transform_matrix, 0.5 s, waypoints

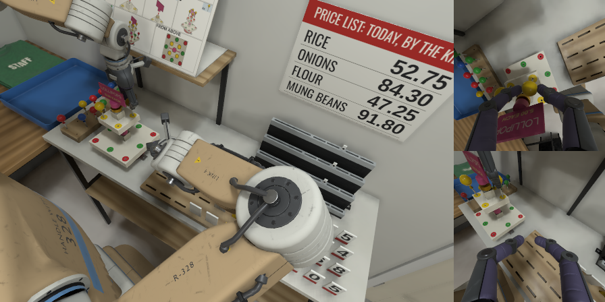R 412 3 1071, 45 62 -64, 81 -59 0, 17, tips 0 -17 146, 0 17 146. L 438 199 1082, 10 12 -99, -23 -96 -14, 23, tips 0 20 146, 0 -20 147. Base. Camera 118 -365 1617, 55 32 -77, 62 -78 12
right matrix: 0.380 0.807 0.452 0.412 0.516 -0.591 0.621 0.003 0.768 -0.003 -0.640 1.071; gripper: 0.017; thumb: 0.000 -0.017 0.146; index: 0.000 0.017 0.146
left matrix: 0.967 -0.233 0.097 0.438 -0.244 -0.963 0.116 0.199 0.066 -0.136 -0.988 1.082; gripper: 0.023; thumb: 0.000 0.020 0.146; index: 0.000 -0.020 0.147
base: 0.000 0.000 0.000

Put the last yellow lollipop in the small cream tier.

right matrix: 0.380 0.807 0.452 0.412 0.516 -0.591 0.620 0.002 0.767 -0.002 -0.641 1.071; thumb: 0.000 -0.017 0.145
left matrix: 0.986 -0.130 0.102 0.442 -0.140 -0.985 0.097 0.210 0.088 -0.110 -0.990 1.112; gripper: 0.034; thumb: 0.000 0.025 0.146; index: 0.000 -0.025 0.146
